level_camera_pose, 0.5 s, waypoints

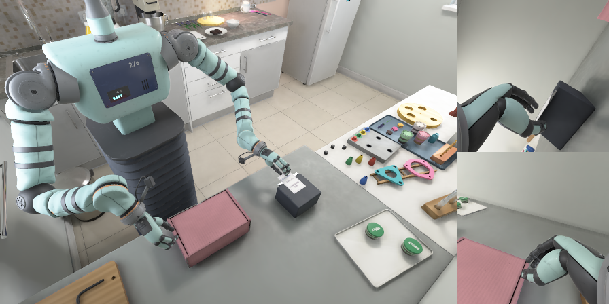R -160 621 293, 43 85 31, 43 11 -90, 13, tips 12 27 105, 18 52 106, 3 52 105. L 209 693 573, 62 66 -42, -38 73 57, 26, tips 13 -20 105, 17 -58 105, 4 -58 105. Base. Camera 775, 0 71 70, 100 0 0
R460655323543585531543511410013t500500500i500500500m500500500 L552673393562566458462573557026t500500500i500500500m500500500 B500500500

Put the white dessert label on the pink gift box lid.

L554674391562566458461573557018t500495500i500504500m500504500
